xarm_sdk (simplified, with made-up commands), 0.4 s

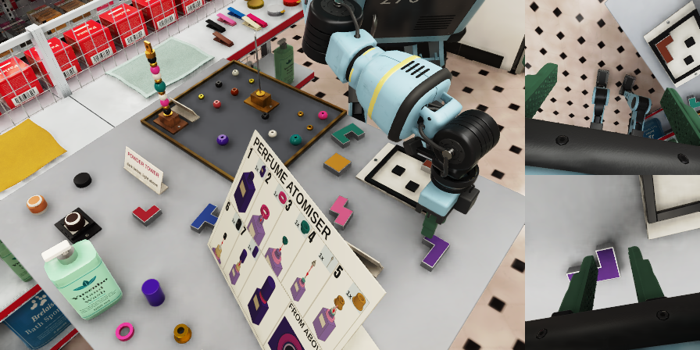R 654 -49 42, -1 0 -100, -77 64 0, 34. L 501 143 282, 1 0 -100, 1 -100 0, 110. Base. Camera 1149 -288 710, -68 -9 -73, -5 100 -7
right.set_servo_cartesian([654.5, -49.4, 42.4, 179.8, -0.5, -129.9])
right.set_gripper_position(265)
left.set_servo_cartesian([500.9, 143.2, 282.0, 179.9, -0.4, 0.5])
left.set_gripper_position(850)
base.move(0.0, 0.0, 0.0)

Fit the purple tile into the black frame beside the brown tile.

right.set_servo_cartesian([663.8, -51.9, 36.3, 180.2, -0.3, -129.9])
left.set_servo_cartesian([500.8, 143.1, 282.2, 179.9, -0.4, 0.5])
base.move(0.1, 0.2, 0.0)
